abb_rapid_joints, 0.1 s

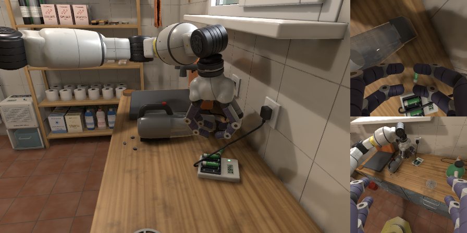R joints 89 24 -44 115 -84 82 -61, 529 66 470, 16 76 -63, 92 -34 -18, 202, tips 29 -117 235, 29 116 235, -29 116 235, -29 -116 235. L joints 77 69 -67 96 -104 100 36, 690 708 67, 8 15 -99, 97 21 11, 20, tips 30 23 211, 29 -23 211, -29 -23 210, -29 23 210. Torso joints 591. Camera 977 36 476, -51 74 -43, 82 58 1
T_ROB_R: MoveAbsJ [89.0,24.1,-44.4,115.2,-84.1,81.7,-60.6], vmax, fine, tool0;
T_ROB_R: g_MoveTo 201.7;
T_ROB_R: Set_thumb [29.5,-116.6,234.6];
T_ROB_R: Set_index [29.5,116.4,234.7];
T_ROB_R: Set_middle [-29.5,116.4,234.7];
T_ROB_R: Set_ring [-29.5,-116.4,234.7];
T_ROB_L: MoveAbsJ [76.7,69.3,-67.3,95.7,-103.7,100.2,35.9], vmax, fine, tool0;
T_ROB_L: g_MoveTo 20.3;
T_ROB_L: Set_thumb [29.6,23.0,210.8];
T_ROB_L: Set_index [29.5,-22.9,210.7];
T_ROB_L: Set_middle [-29.5,-22.8,210.4];
T_ROB_L: Set_ring [-29.5,22.8,210.3];
Set_torso [591.3];

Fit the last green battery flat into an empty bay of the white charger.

T_ROB_R: MoveAbsJ [89.0,24.1,-44.4,115.3,-84.1,81.7,-60.6], vmax, fine, tool0;
T_ROB_R: Set_thumb [29.5,-116.6,234.7];
T_ROB_R: Set_ring [-29.5,-116.3,234.7];
T_ROB_L: MoveAbsJ [76.1,67.8,-68.0,93.7,-107.2,100.9,44.4], vmax, fine, tool0;
T_ROB_L: g_MoveTo 20.1;
T_ROB_L: Set_thumb [29.6,23.3,210.7];
T_ROB_L: Set_index [29.5,-22.6,210.5];
T_ROB_L: Set_middle [-29.5,-22.9,210.3];
T_ROB_L: Set_ring [-29.5,22.9,210.2];
